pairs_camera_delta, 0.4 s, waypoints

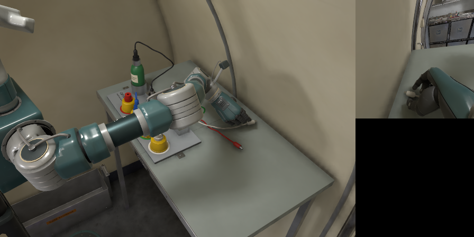R 246 -11 1133, 67 32 67, 37 63 -68, 14, tips 16 27 124, 15 67 125, 6 43 74, -9 40 66, -21 39 59. Base. Camera 794, 0 -74 -67

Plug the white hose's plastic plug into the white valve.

position x=+22 y=+25 z=+17 rotation rx=-0.2 ry=+1.6 rz=+1.2 grip=+1 thumb thumb_x=+0 thumb_y=+0 thumb_z=+0 index index_x=+0 index_y=+1 index_z=+0 middle middle_x=+0 middle_y=+0 middle_z=+0 ring ring_x=+0 ring_y=+0 ring_z=+0 little little_x=+0 little_y=+0 little_z=+0 | base forward=+0 left=+0 turn_left=+0.0
